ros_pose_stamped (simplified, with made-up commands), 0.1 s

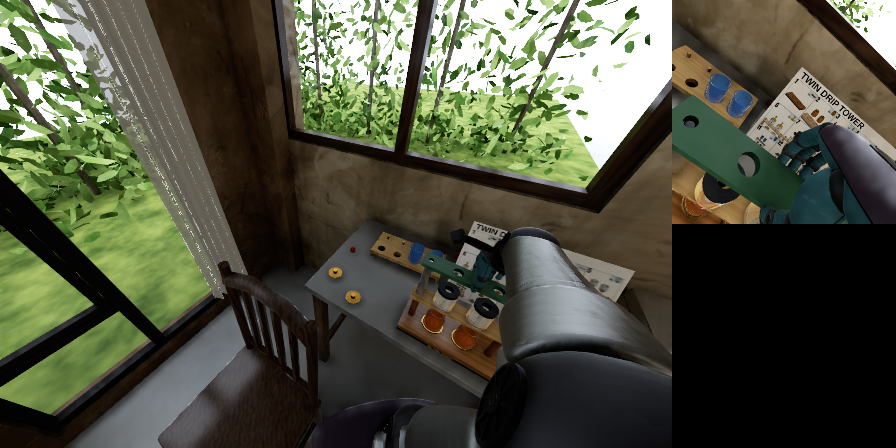R 337 -270 1061, 0 1 -100, 76 -65 0, 46, tips 16 16 124, 22 77 125, 5 77 125, -12 77 121, -27 73 109. Base. Camera 26 141 1529, 78 -11 -62, -14 -99 0
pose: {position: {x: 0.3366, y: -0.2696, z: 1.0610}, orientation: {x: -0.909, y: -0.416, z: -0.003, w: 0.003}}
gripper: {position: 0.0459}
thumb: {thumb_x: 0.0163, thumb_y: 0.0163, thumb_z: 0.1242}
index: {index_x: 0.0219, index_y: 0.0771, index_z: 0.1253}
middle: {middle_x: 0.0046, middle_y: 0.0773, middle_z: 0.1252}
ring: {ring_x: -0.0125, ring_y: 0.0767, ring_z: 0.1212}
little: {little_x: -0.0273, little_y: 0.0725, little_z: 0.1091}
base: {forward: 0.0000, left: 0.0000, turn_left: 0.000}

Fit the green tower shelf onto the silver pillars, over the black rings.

pose: {position: {x: 0.3368, y: -0.2696, z: 1.0549}, orientation: {x: -0.909, y: -0.416, z: 0.004, w: -0.001}}
gripper: {position: 0.0310}
thumb: {thumb_x: 0.0185, thumb_y: 0.0523, thumb_z: 0.1132}
index: {index_x: 0.0211, index_y: 0.0577, index_z: 0.1212}
middle: {middle_x: 0.0047, middle_y: 0.0656, middle_z: 0.1221}
ring: {ring_x: -0.0119, ring_y: 0.0724, ring_z: 0.1207}
little: {little_x: -0.0272, little_y: 0.0729, little_z: 0.1091}
base: {forward: 0.0001, left: 0.0000, turn_left: 0.000}
